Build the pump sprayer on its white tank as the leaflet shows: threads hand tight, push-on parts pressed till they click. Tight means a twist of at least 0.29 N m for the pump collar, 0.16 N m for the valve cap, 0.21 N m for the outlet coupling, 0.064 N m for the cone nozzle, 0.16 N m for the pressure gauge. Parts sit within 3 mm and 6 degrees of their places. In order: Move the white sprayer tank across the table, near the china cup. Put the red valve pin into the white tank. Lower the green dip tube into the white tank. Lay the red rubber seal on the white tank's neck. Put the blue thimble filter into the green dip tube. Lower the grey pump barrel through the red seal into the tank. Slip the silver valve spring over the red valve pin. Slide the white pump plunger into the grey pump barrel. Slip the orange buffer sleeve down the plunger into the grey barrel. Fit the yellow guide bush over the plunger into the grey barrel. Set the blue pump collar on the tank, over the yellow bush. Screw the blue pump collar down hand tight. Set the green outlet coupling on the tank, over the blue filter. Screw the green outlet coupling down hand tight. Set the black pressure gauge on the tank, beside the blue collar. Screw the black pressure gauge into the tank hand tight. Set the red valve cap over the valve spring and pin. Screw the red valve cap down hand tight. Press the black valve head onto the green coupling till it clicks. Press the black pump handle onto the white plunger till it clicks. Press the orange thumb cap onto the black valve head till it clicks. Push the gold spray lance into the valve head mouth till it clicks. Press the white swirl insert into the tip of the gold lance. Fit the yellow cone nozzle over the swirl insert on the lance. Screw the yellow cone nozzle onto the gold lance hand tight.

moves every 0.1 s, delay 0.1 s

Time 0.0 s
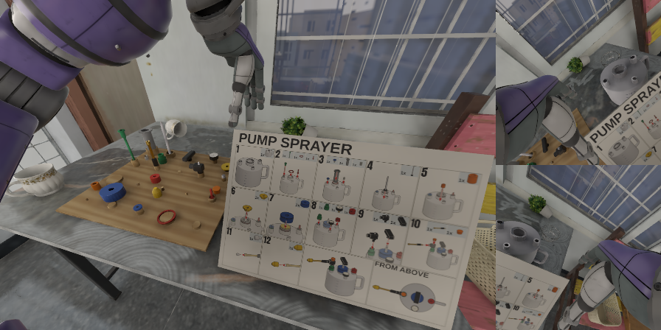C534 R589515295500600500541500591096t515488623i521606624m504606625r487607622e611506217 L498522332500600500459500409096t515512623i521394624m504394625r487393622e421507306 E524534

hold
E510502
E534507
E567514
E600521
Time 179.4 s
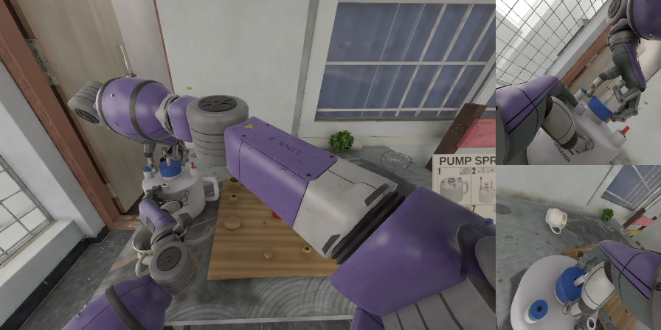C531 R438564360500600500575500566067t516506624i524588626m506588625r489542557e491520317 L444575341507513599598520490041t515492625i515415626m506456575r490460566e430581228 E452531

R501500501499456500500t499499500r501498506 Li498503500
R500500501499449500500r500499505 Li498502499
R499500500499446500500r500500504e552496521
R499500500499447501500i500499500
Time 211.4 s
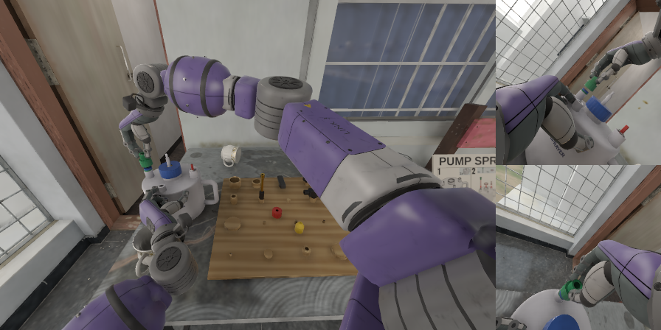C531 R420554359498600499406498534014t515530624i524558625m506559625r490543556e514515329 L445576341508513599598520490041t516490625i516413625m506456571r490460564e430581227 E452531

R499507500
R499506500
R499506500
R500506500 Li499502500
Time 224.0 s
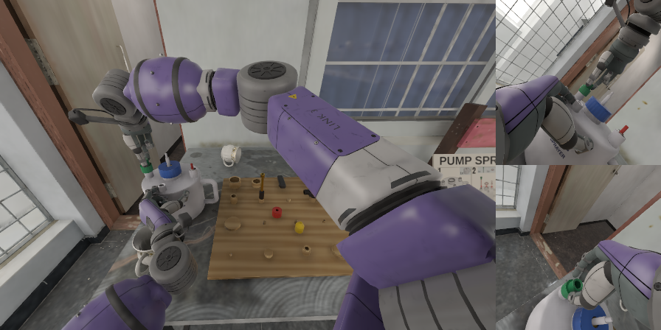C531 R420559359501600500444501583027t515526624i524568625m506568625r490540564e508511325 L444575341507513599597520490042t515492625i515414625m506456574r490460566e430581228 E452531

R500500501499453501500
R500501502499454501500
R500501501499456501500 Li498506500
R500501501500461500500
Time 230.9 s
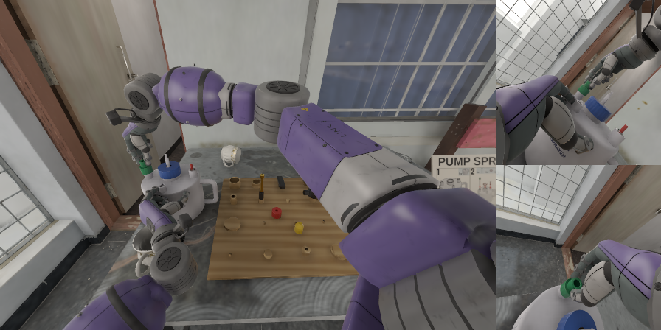C531 R420560359500600500429500570013t513532623i524561625m506560624r490540561e510513327 L444576341507513599597520490042t515492625i515414625m506456574r490460566e430582228 E452531

R498500500500554500500r500501497 Li498505500
R499500501500552499500e454497474
R499500501500548499500t506516495r500501498
R499500500501542499500
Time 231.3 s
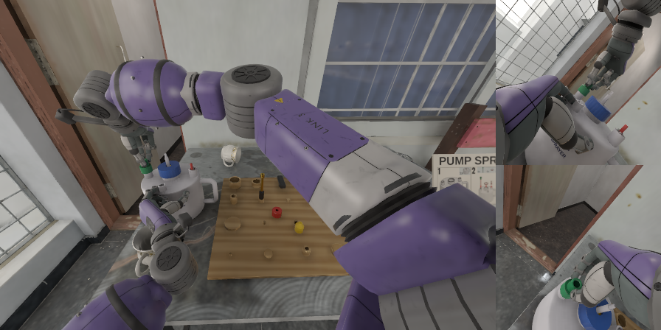C531 R420560359500600499499501600013t512531624i524561625m506559624r490541558e492512317 L444575342507513599597520490042t515492625i515414625m506456574r490460566e430581228 E452531

R499500499500525499500
R499500500500508500500t507516495r500501499 Li498506500
R500500500500502500500
hold
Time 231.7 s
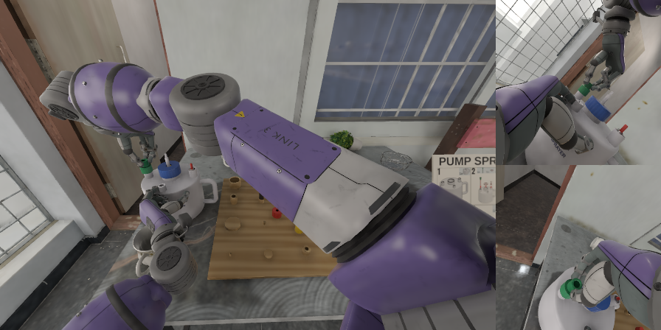C531 R420560359500600500529500596013t513531624i524561625m506559624r490542557e485514311 L444576342507513599597520490042t515492625i515414625m506456574r490460566e430581228 E452531

Rt505512497i499495499m499497499
Rt501503500i500498500m500499500
Rt499499500i500500499m500501500 Li498507500
Rt500499500i500501500m501501500
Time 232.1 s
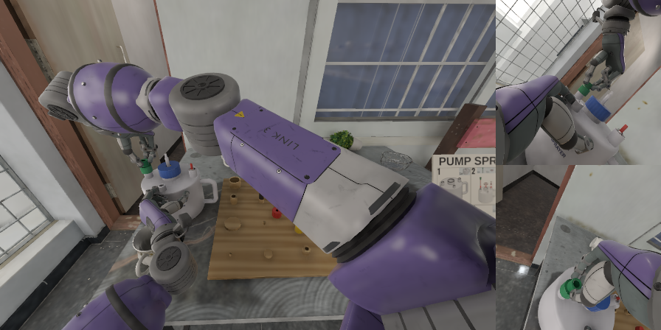C531 R420560359500600501530499596015t513530624i524561625m506559624r490542556e485514311 L444576342507513599597520490042t515492625i515414625m506456574r490460566e430581228 E452531

Rt500499500i500502500m500502500
Rt500498500i500503500m500503500
R499501500499495500500t501496500i500503500m500505500
R500501501499479500500
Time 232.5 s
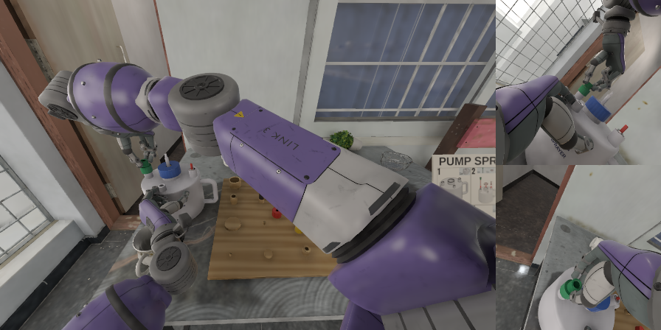C531 R420560359500600500529500596020t512528624i524564625m506562624r490542556e485514311 L444575342507513599597520490042t515492625i515415626m506456574r490460566e430581228 E452531

R500500501500462500500t501499500i500502500m500503500r500499501e542488528
R501500501500452500500t501500500i500502500m500503500r500499505
R500500500499448500500t501500500i500502500r500498506
R500500500499445501500t501500500r500499506e543506522
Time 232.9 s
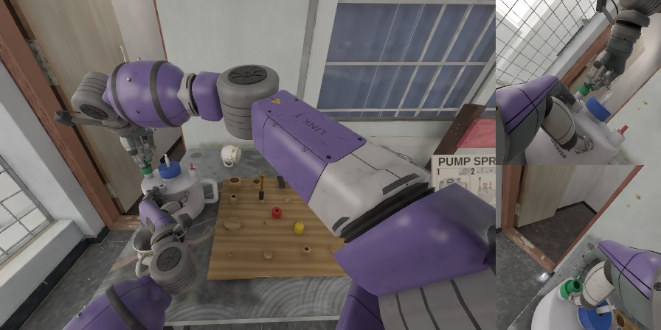C531 R420560359501600500461501592026t514526624i524567625m507567624r490541561e504512324 L444576342507513599597520490042t515492625i515415626m506456574r490460566e430582228 E452531

R500500500499445501500m500501501r500499505
R500500501499449501500t501499500i500501500r500500503 Li498505499
R500500501499454501500r500500502
R500500501500455501500
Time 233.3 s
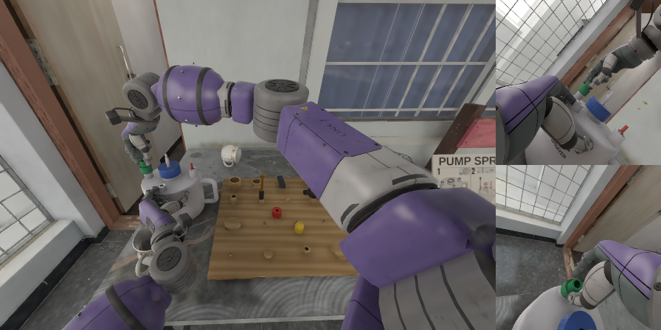C531 R420560359501600500411501546027t514526624i524568625m507568625r490540565e513516328 L444575341507513599597520490042t515492625i515415625m506456574r490460566e430581228 E452531

R500501501500457501500
R500501501499462500500
R500501500499477500500
R499501500500492500500
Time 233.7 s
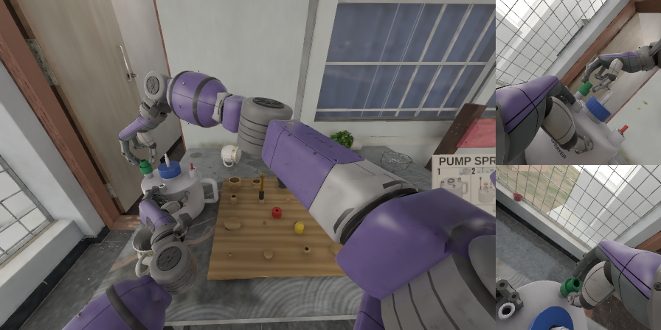C531 R420560359500600499401500489028t515525624i524568625m507568625r490540566e506523327 L444575341507513599597520490042t515492625i515415625m506456574r490460566e430581228 E452531

hold
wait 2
Rm500499500 Li498504500
R500500500t500505500i500496500m500495500
R499500499500501500500m500495500
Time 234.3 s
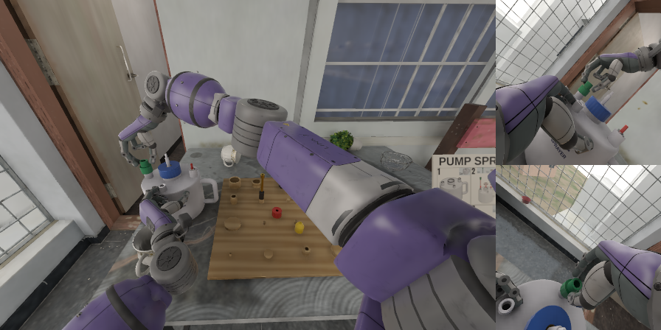C531 R420560359500600500401500486028t515525624i524568625m507568625r490540566e503524326 L444576342507513599597520490042t515492625i515415625m506456574r490460566e430581228 E452531

R499500499500500500500i500496500m500494500
Rt500501500i500496500m500496500
Rt500499500i500496500
R500501501500503500500t501504499i499500500m500498499
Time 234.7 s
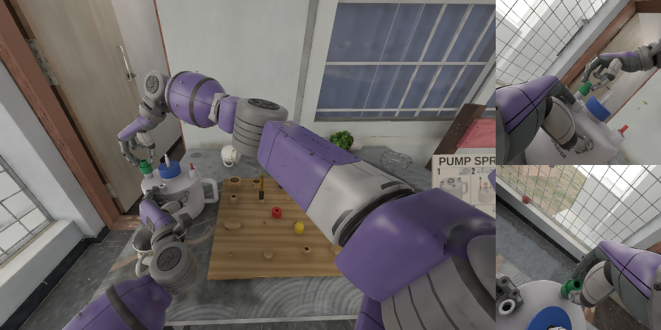C531 R420560359500600500401500486019t515528624i524563625m507561626r490540566e504524326 L444576341507513599597520490042t515492625i515415625m506456574r490460566e430581228 E452531

R500501501500519500500t501510498i499498499m500496498r500500498e520493508
R500500501500536500500t501509498i500499499r500500497 Li497504500
R500500499500544500500
R499500499500544500500t502509498i500497499m499496498r500500497
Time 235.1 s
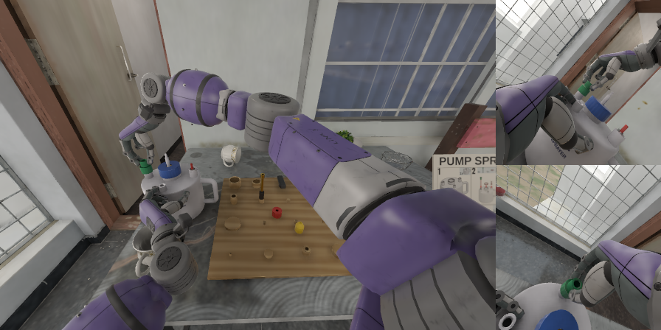C531 R420560359501600500403501522016t514531624i524562625m507560625r490540564e512519329 L444575341507513599597520490042t515492625i515414625m506456574r490460566e430581228 E452531

R499500499500546501500t503510497i499496499m499494498r500500497
R499500500500550500500t503512496m499494497e485479489
R498500500500554500500t504514496i499495499m500493497r500501497
R498500500501554500500t504514496i499494498m500493497 Li498504500
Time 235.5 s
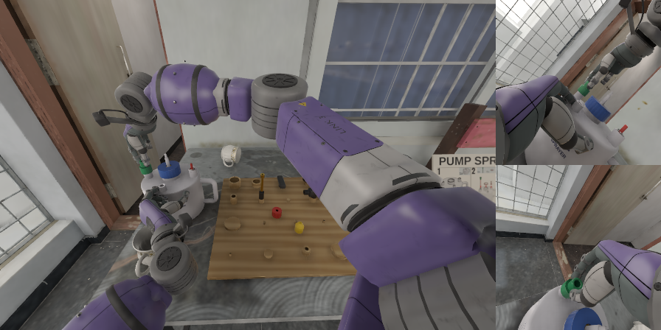C531 R420560359500600499434501575014t514531624i524562625m506560625r490540561e510513327 L444575341507513599597520490042t515492625i515415625m506456574r490460566e430582228 E452531

R499500500501553500500i499495498r500501497
R499500500500550499500e450502469
R499500500500544499500
R499499500501528499500r500501499
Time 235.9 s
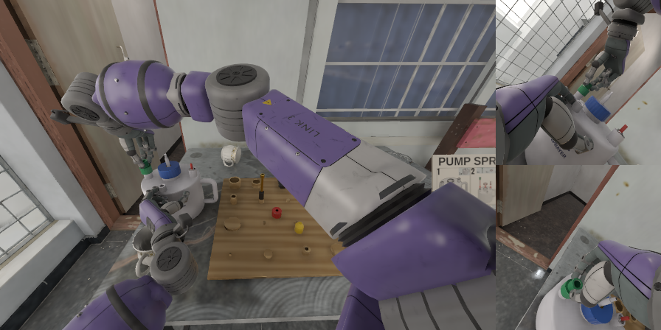C531 R420560359500600499514501599014t514531624i523561624m506560625r490541557e488512313 L444576342507513599597520490042t515492625i515414626m506456574r490460566e430582228 E452531

hold
hold
R499500500 Li498505500
Rt504512497i499496499m500495498r500501499
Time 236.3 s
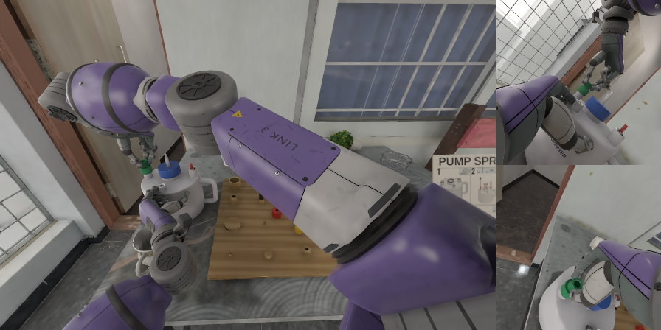C531 R420560359500600500530500595014t514531624i523561624m506560625r490542556e484514311 L444576342507513599597520490042t515492625i515414626m506456574r490460566e430581228 E452531

Rt501505499i500499500m500498499r500500499
R499500500499501500500t500499500i500501500m500501500r500499500
Rt500499500i500501500m500501500r500499501
R499500500500499500500t500498500i500502500m500502500r500500501
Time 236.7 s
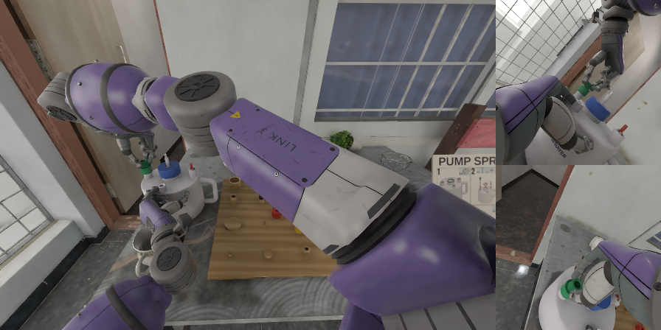C531 R420560359500600500531500595017t513530624i523562625m506561625r490542556e484514310 L444576342507513599597520490042t515492625i515414626m506456574r490460566e430581228 E452531

R500500500500499500500t501498500i500503500m500502500 Li498505499
R500500500499498500500t501497500i500503500m500503500
R500500500499483500500i500501500m500504500r500500501
R500500501500465500500i500502500m500504500r500499505
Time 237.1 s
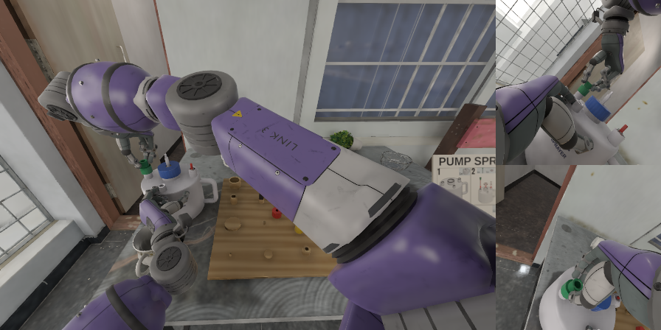C531 R419560358500600500526500597023t514527624i523565625m506564625r490542557e485513311 L444576342507513599597520490042t515492625i515414625m506456574r490460566e430581228 E452531

R501500501500454500500m500503500r500498506e548491530
R500501500499449500500t501499500i500502500r500498506
R500500500499447500500i500502501r500499504e543506523
R501500500499448501500r500500503
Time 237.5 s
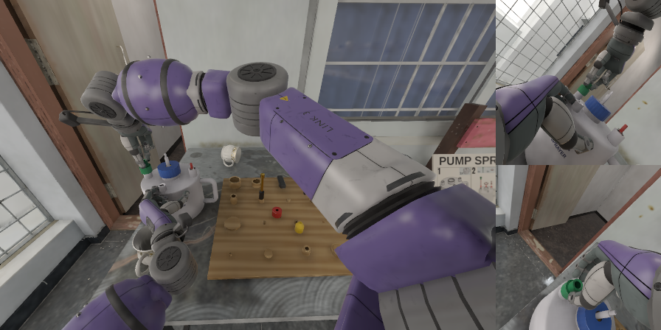C531 R420560358501600500448501585027t515526624i523567625m506568625r490540564e507511325 L444575341507513599597520490042t515492625i515414625m506456574r490460566e430581228 E452531

R501500500499450501500
R500501501499452501500e512517508
R500501502500453501500 Li498506500
R500500501500456501500
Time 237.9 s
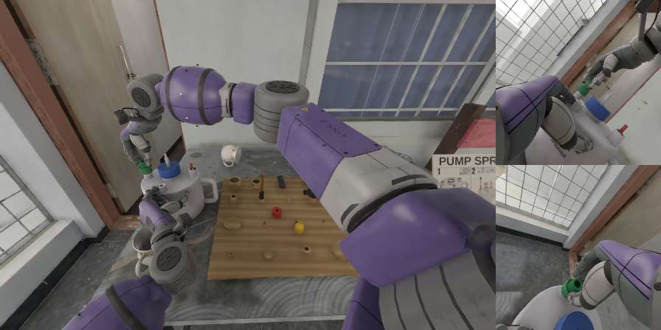C531 R420560358501600500407501536027t515526624i523568625m506568625r490540566e513517328 L444575341507513599597520490042t515492625i515414625m506456574r490460566e430581228 E452531

R500501501499457500500
R499501501499469500500
hold
hold
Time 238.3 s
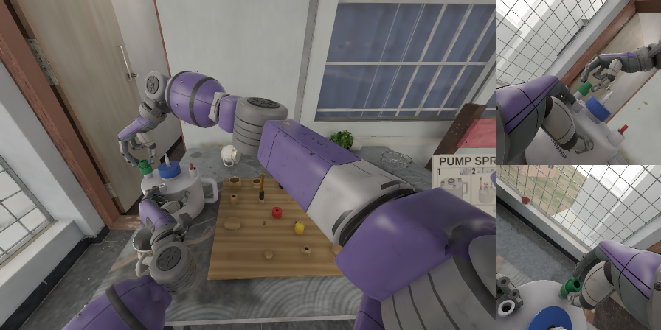C531 R420560359500600499401500485027t515526624i523568625m506568625r490540566e504523326 L444575341507513599597520490042t515492625i515415625m506456574r490460566e430581228 E452531

R501500500500500500500
hold
Ri500499500m500499500 Li498505501
Rt500504500i500495500m500496500
Ri500495500
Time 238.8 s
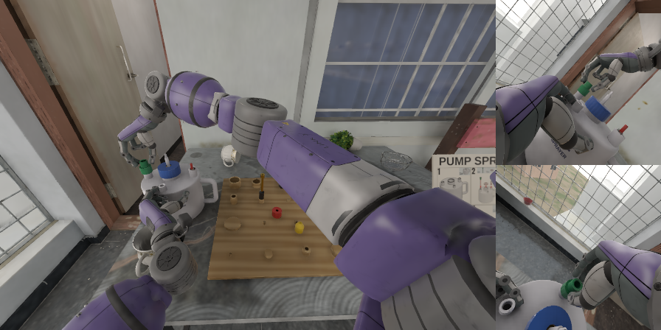C531 R420560359500600499401500484027t515526624i523568626m506567625r490540566e503523326 L444575341507513599597520490042t515492625i515415626m506456574r490460566e430581228 E452531

Ri500494500m500495500
Rt500503500i500496500m500496500 Li498504499
Rt500503500
Rt500501500m500500499
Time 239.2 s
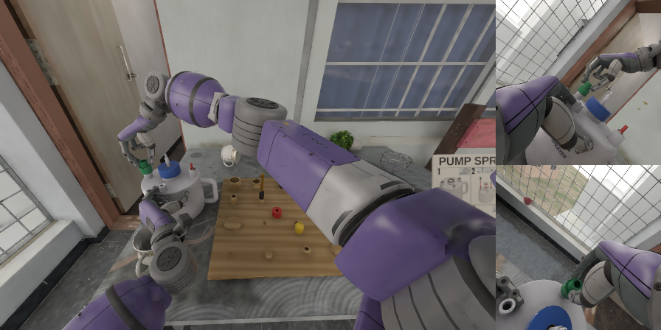C531 R420560359500600499401500484018t515529624i524562626m506562625r490540566e503523326 L444575341507513599597520490042t515492625i515415626m506456574r490460566e430581228 E452531

R500501501501513499500t501507498i499495498m500497498r500500499
R500501501501531499500t501513496i499492497m500494497r500500497e528490511
R500500500500540501500t502516495i499492497m500493498
R500500500500544501500t502516495i499491497r500500497
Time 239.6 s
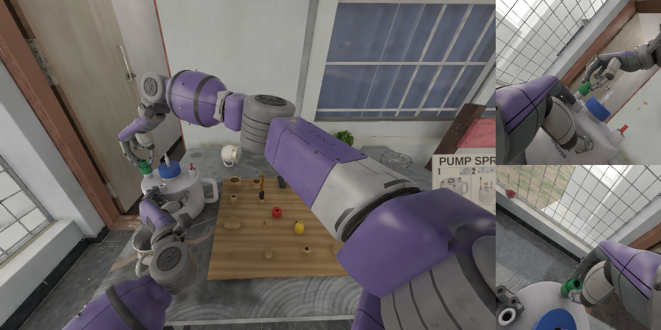C531 R420560359501600500400501506015t515530624i524561625m506560624r490540564e509521328 L444575341507513599597520490042t515492625i515415626m506456574r490460566e430581228 E452531

R499500500500545500500r500500497
R499500500500548500500t504515496m499493498e491478491
R499500500500551501500r500501497 Li497504499
R499500500500553501500
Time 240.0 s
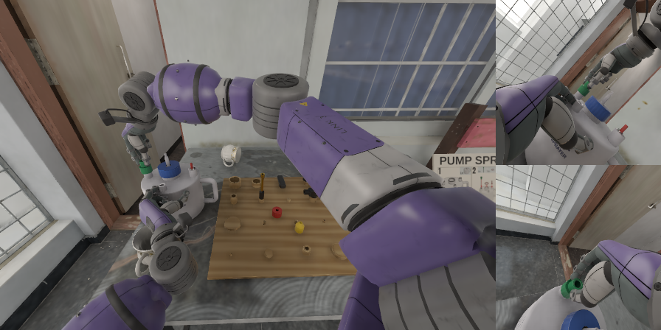C531 R420560359501600500433501575014t513531624i524560625m506560625r490540560e509511326 L444575341507513599597520490042t515492625i515415625m506456574r490460566e430581228 E452531

R499500501500554500500e458492476
R499500500500552499500t505516495m500494497r500501497
R499500500500547499500
R500501500500539500500
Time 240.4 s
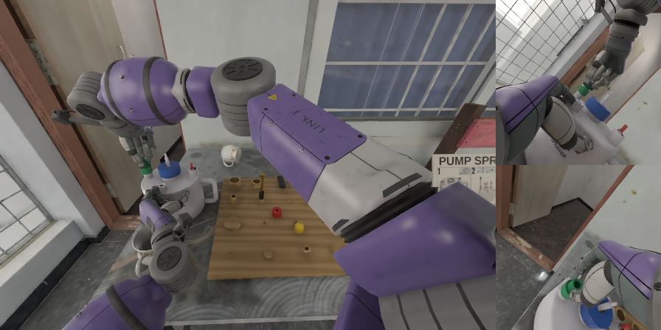C531 R420560359500600500496500600014t513531624i524559625m506559625r490542558e495510318 L444575342507513599597520490042t515492625i515414625m506456574r490460566e430581228 E452531

R500500499500521500500
hold
hold
Rt506515496i498493498r500501500 Li498505500
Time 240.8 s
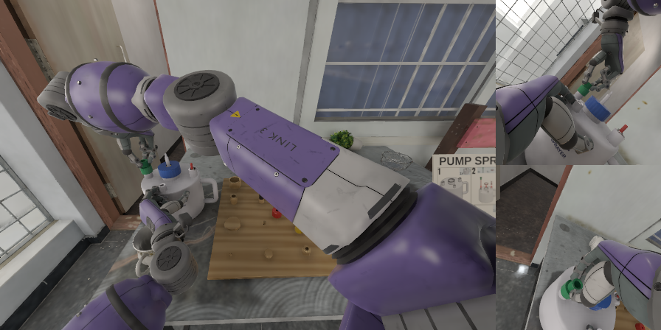C531 R420560359500600500532500595014t514531624i524559625m506560624r490542556e484513310 L444575342507513599597520490042t515492625i515414625m506456574r490460566e430581228 E452531

R499500500500501500500t502507498i499497499m500497499
Rt499500500i500500499m500501500r500499500
R500501500500499500500t499499500i500501500r500499500
R500501500t500498500i500501500m500501500
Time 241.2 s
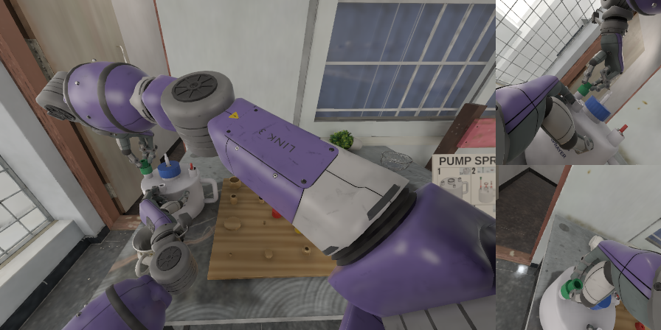C531 R420560359500600500532500595015t513530624i524560625m506561625r490543556e483514310 L444575342507513599597520490042t515492625i515414625m506456574r490460566e430581228 E452531

R500500500499498500500t501498500i500502500m500502500 Li498505501
R499500500499487500500t501496500i500503500m500504500
R499500500500474500500t501497500i500506500m500507500r500499504e529486520 Li498505500
R500500501500461500500t501498500m500506500r500499505
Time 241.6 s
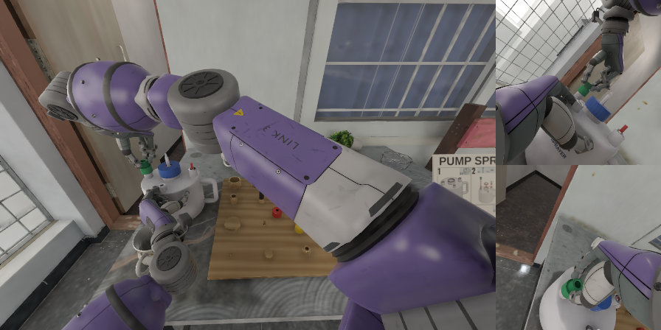C531 R420560359500600500518500598023t514526624i524564625m506564625r490542556e490511315 L444575341507513599597520490042t515492625i515415626m506456574r490460566e430581228 E452531

R501501501500452500500m500503500r500500507
R501501501499449500500r500499506
R500500501499448500500i499500500e539508520
R500501501499450501500r500499502
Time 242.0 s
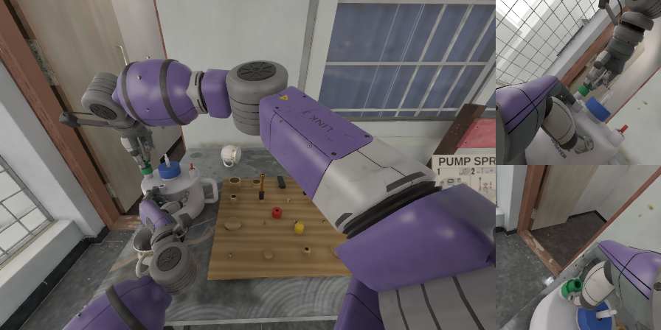C531 R420560358501600500457501590028t514525624i524568625m506569625r490541563e505511324 L444576341507513599597520490042t515492625i515415626m506456574r490460566e430582228 E452531

R500500501499451501500r500500501
R501500502499453501500
R500501501500455501500
R500502501500458501500
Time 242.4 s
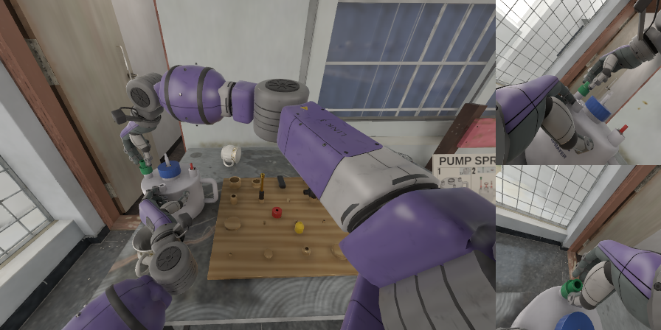C531 R420560358501600500407501538028t514525624i523568625m506569625r490540566e513517329 L444575341507513599597520490042t515492625i515415626m506456574r490460566e430581228 E452531

R500502501499464500500
R500501501499474500500
R499501500500488500500
Li497504499
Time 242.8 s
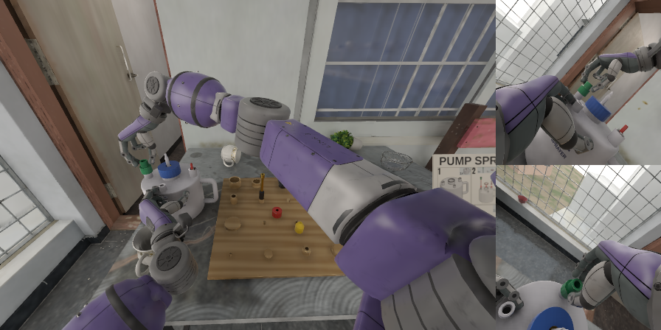C531 R420560359500600499401500486028t514525624i523568625m506569625r490540566e504523326 L444575341507513599597520490042t515492625i515415626m506456574r490460566e430581228 E452531

hold
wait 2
Rt501502500i500498500m500498500
R500500500500501500500t501504500i500496500m500496500
R500500500500500500500t500504500
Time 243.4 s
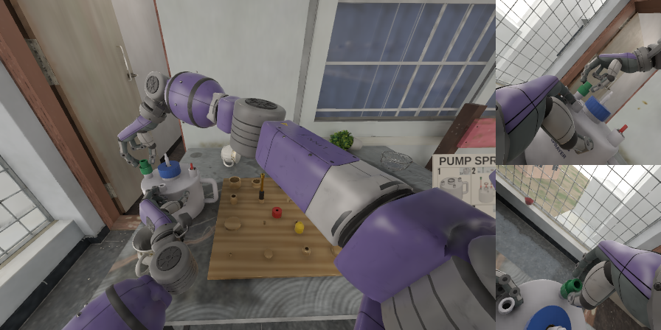C531 R420560359500600500401500483027t515526624i523567625m506568625r490540566e503523325 L444575342507513599597520490042t515492625i515414625m506456574r490460566e430581228 E452531

Rt500504500i500496500m500496500
Rt500504500i500496500m500496500
R499501500500502500500t500499500m500496500e502495501
R499501500500514500500t500502499i500500499m500501500e515494507
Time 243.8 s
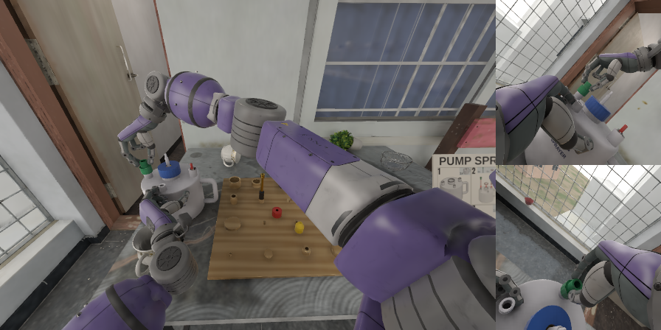C531 R420560359500600500401500483018t515529624i523562625m506562625r490540566e503522326 L444575342507513599597520490042t515492625i515414625m506456574r490460566e430581228 E452531

R500500501500527500500t501509498i500498499m500499499r500500498 Li498505500
R501500501500536500500t502516495i499495498m500496497r500500497
R499500500500542500500t502516495i499493498m500494497
R498500499500546500500i498491498r500500497e506476496
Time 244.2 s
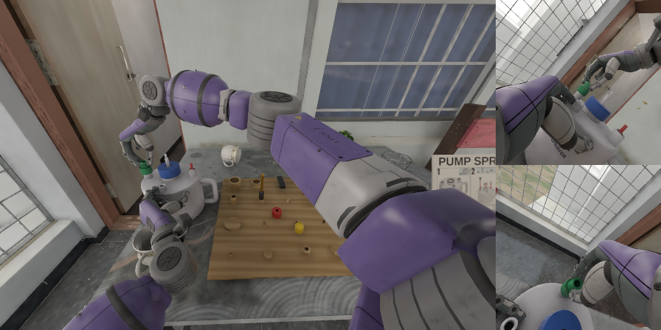C531 R420560359501600500402501519015t514531624i524562625m506561624r490540564e511520329 L444576341507513599597520490042t515492625i515414625m506456574r490460566e430582228 E452531

R498499500500547501500t504514496m500496499r500500497
R499500500500548500500 Li498505500
R499500500500551500500t505515496r500501497e469484483
R499500501501553500500i499492497
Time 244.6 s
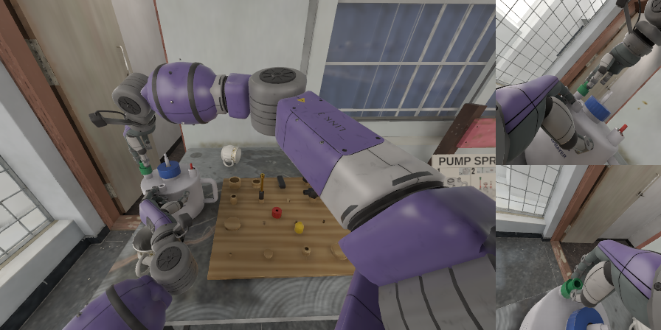C531 R420560358500600499437501578014t513532624i523561625m506560624r490540560e510511326 L444575342507513599597520490042t515492625i515414625m506456574r490460566e430582228 E452531

R499500501501553499500
R499500500500549499500t506516495r500501498
R499500500500541499500
R499500500500527499500 Li498506500
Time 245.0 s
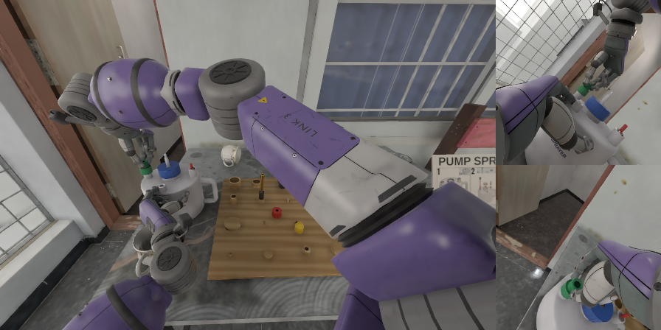C531 R420561359500600499516501599014t512531624i524560625m506560624r490542557e487512312 L444576342507513599597520490042t515492625i515414625m506456574r490460566e430582228 E452531

R499500500500512499500t507516495r500501499
hold
R500500500
R500500500500500500500
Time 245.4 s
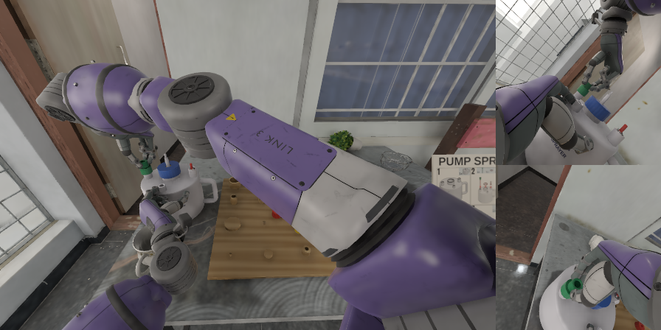C531 R420561359500600500533500594014t513531624i524561625m506560624r490543556e483514309 L444576342507513599597520490042t515492625i515414626m506456574r490460566e430581228 E452531

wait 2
Rt504508498i499496498m500498499
Rt500501500i500499500m500499500
Rt500499500i500501500m500501500
Rt500499500i500502500m500502500
Rt501498500i500502500m500503500 L501503500
